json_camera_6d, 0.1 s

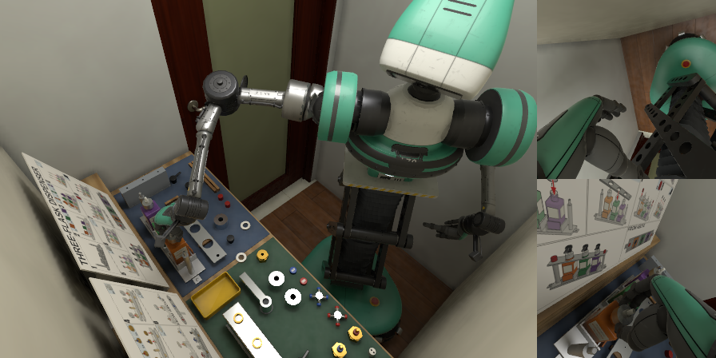R -279 167 975, 1 66 76, -86 -38 34, 22, tips 15 29 124, 24 67 125, 5 65 124, -10 42 56, -22 42 51. L 585 179 1183, -66 -1 75, -70 -38 -61, 96, tips 15 12 123, 21 -106 124, 4 -106 125, -13 -107 122, -28 -104 102. Base. Camera 1846, 0 -66 -76
{"right": {"position": [-0.279, 0.167, 0.975], "rotation": [-0.508, 0.656, -0.559, -0.862, -0.375, 0.342], "gripper": 0.022, "thumb": [0.015, 0.029, 0.124], "index": [0.024, 0.067, 0.125], "middle": [0.005, 0.065, 0.124], "ring": [-0.010, 0.042, 0.056], "little": [-0.022, 0.042, 0.051]}, "left": {"position": [0.585, 0.179, 1.183], "rotation": [-0.291, 0.926, -0.239, -0.696, -0.377, -0.611], "gripper": 0.096, "thumb": [0.015, 0.012, 0.123], "index": [0.021, -0.106, 0.124], "middle": [0.004, -0.106, 0.125], "ring": [-0.013, -0.107, 0.122], "little": [-0.028, -0.104, 0.102]}, "base": [0.000, 0.000, 0.000]}

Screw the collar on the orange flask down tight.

{"right": {"position": [-0.278, 0.167, 0.975], "rotation": [-0.688, 0.553, -0.469, -0.725, -0.518, 0.454], "gripper": 0.007, "thumb": [0.019, 0.062, 0.109], "index": [0.021, 0.048, 0.119], "middle": [0.005, 0.049, 0.117], "ring": [-0.010, 0.042, 0.056], "little": [-0.021, 0.041, 0.052]}, "left": {"position": [0.585, 0.179, 1.182], "rotation": [-0.291, 0.926, -0.239, -0.697, -0.376, -0.611], "gripper": 0.096, "thumb": [0.015, 0.012, 0.123], "index": [0.021, -0.106, 0.124], "middle": [0.004, -0.106, 0.125], "ring": [-0.013, -0.107, 0.122], "little": [-0.028, -0.104, 0.102]}, "base": [0.000, 0.000, 0.000]}
